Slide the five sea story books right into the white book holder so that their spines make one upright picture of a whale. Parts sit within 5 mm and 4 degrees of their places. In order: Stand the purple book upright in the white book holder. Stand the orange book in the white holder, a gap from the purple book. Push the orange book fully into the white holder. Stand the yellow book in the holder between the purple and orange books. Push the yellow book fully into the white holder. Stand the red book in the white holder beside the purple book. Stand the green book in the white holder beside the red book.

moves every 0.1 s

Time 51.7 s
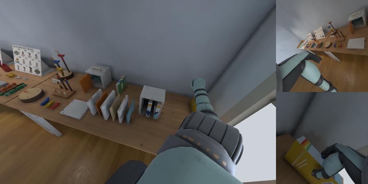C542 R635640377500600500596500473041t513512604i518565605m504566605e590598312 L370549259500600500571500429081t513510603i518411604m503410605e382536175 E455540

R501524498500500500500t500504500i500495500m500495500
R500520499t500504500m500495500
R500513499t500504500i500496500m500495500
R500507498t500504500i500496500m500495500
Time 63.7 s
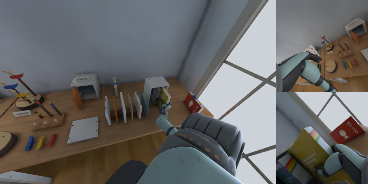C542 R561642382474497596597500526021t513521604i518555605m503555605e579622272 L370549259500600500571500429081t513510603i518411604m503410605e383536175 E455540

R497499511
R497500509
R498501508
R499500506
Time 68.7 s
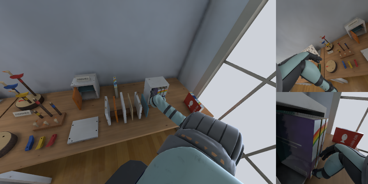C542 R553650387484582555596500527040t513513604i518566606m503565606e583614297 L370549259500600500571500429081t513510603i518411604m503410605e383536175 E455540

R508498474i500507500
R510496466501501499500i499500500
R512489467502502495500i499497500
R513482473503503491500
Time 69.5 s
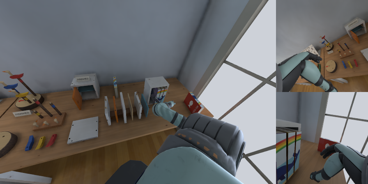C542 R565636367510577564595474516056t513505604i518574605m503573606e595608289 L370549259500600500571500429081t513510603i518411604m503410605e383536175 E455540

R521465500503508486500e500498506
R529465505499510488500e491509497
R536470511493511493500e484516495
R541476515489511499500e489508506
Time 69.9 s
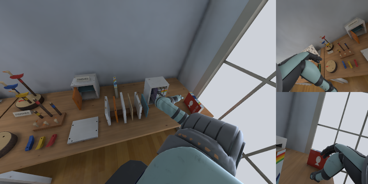C542 R577622369531575559591459504056t513505604i518574605m503573606e592610289 L370549259500600500571500429081t513510603i518411604m503410605e383536175 E455540

R541483517487510504500
R538488519486509507500
R537491519486508509500
R537492517486507509500
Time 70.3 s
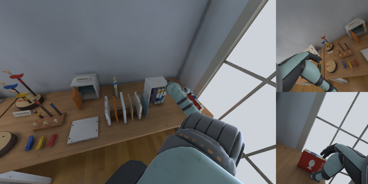C542 R594617377529588537595469499056t513505604i518574605m503573606e592607297 L370549259500600500571500429081t513510603i518411604m503410605e383536175 E455540

R538494516486505510500e506481522
R540496515486503510500e506480521
R544498512486500510500e502486517
R545501508487497511500e498492513
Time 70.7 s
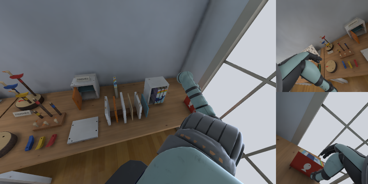C542 R611616383517598515599483500056t513505604i518574605m503573606e594600306 L370549259500600500571500429081t513510603i518411604m503410605e383536175 E455540

R543507502489494511500
R539511498492491510500
R529515497494492507500
R518518498497495504500
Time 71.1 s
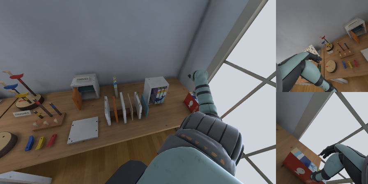C542 R627622383501600501599499512056t513505604i518574605m503573606e593599308 L370549259500600500571500429081t513510603i518411604m503410605e382536175 E455540

R509517499499497502500
R502514499
R500508499
hold
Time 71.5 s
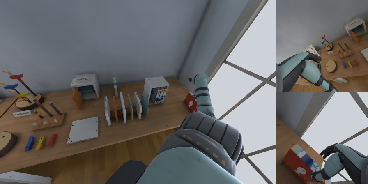C542 R629628383499600500599501514056t513505604i518574605m503573606e590602308 L370549259500600500571500429081t513510603i518411604m503410605e382536175 E455540

hold
hold
R500505498500500499500t500505500i500495500m500495500
R501513498
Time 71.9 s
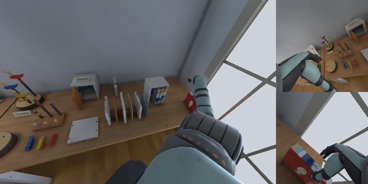C542 R629630383500600500599500514052t513507604i518572605m503571606e590602308 L370549259500600500571500429081t513510603i518411604m503410605e382536175 E455540

R501520499t500505500i500495500m500495500
R501525499t500505500i500495500m500495500
R500527498t500504500i500495500m500495500
R500526498t500504500i500495500m500494500
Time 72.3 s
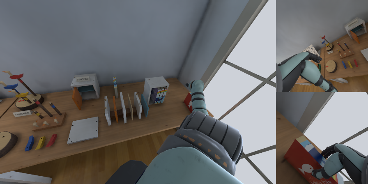C542 R630641382500600500599500514042t513512604i518566605m503566606e586606307 L370549259500600500571500429081t513510603i518411604m503410605e382536175 E455540

R500524499t500504500i500495500m500494500
R500519499t500504500i500495500m500494500
R500513498t500504500i500495500m500494500
R500507499t500504500i500495500m500494500
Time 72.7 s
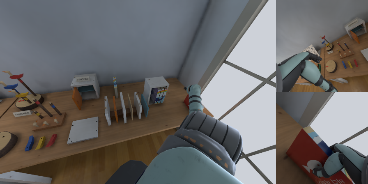C542 R630650382500600500599500514029t513517604i518560605m503558606e582609308 L370549259500600500571500429081t513510603i518411604m503410605e382536175 E455540

Rt500504500i500495500m500494500
Rt500504500i500495500m500494500
Rt499500500i500495500m500499499
Ri500495500
R500499499t500509498i500496499m500495498
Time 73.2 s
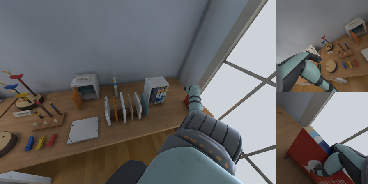C542 R630651382500600500599500514025t513518605i518555606m503555606e582609308 L370549259500600500571500429081t513510603i518411604m503410605e382536175 E455540

Rt501518496i499492497m500492498
R500497499t502524493i499487495m501490497
R500490499
R500481499m501490496
R500470499500500499500
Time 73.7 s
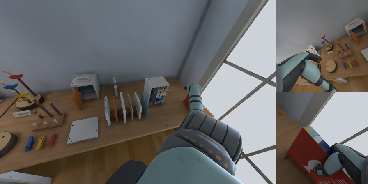C543 R630649382500600500599500514021t513520604i517554605m504554606e583608307 L370549259500600500571500429081t513510603i518411604m503410605e382536175 E455540

R498463497501499498500
R495467496501496495500
R492476497501493492500
R489484497502490490500
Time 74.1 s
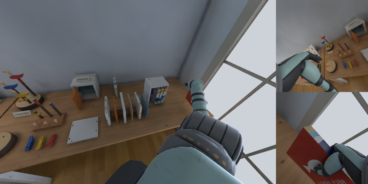C542 R628636382506600501598494518021t513520604i517554605m504554606e587608304 L370549259500600500571500429081t513510603i518411604m503410605e382536175 E455540

R487490495503488488500
R487493495503488487500
R487495495503488486500
R487497495503487486500
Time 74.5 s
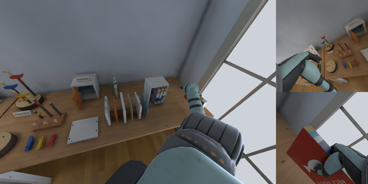C542 R623633380527596509589472537021t513520605i517554605m504554606e586613294 L370549259500600500571500429081t513510603i518411604m503410605e382536175 E455540

R487499495503487487500
R487500494503488487500
R487500494503488486500
R487500495503487486500
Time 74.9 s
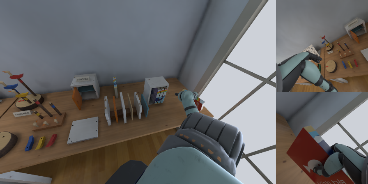C542 R617634379544588520572453551021t513520605i517554605m504554606e585617284 L370549259500600500571500429081t513510603i518411604m503410605e382536175 E455540

R487500494502487487500
R487500493502487487500
R486500493503487487500
R486500493503487487500
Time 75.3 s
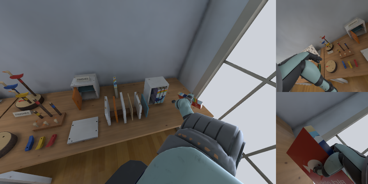C542 R612634378556576533549438561021t513520605i517554605m504554606e586618274 L370549259500600500571500429081t513510603i518411604m503410605e382536175 E455540

R486500493503488487500
R485499493503487487500
R484499492502487487500
R485499491502487487500
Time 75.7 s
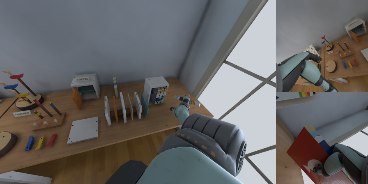C542 R605635375562563547522428566021t514520605i517554605m504553606e586617266 L370549259500600500571500429081t513510603i518411604m503410605e382536175 E455540

R485499491502487487500t501523493m500492497
R484499491502487487500
R483498491502486487500
R483497491502486487500
